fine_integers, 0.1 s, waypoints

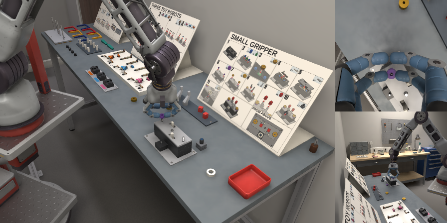R 688 231 81, -16 31 -94, 88 47 0, 1, tips 18 -11 128, 18 6 127, -18 14 130, -18 -14 130. Camera 1030 -471 619, -34 75 -56, 91 41 0
68796,23089,8060,-14558,-24214,-2594,70,1835,-1079,12767,1843,592,12653,-1842,1403,13000,-1842,-1373,13001

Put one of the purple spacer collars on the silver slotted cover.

68863,23112,7703,-14495,-24158,-2666,13,1834,-1132,12779,1842,604,12648,-1842,623,12625,-1842,-608,12663
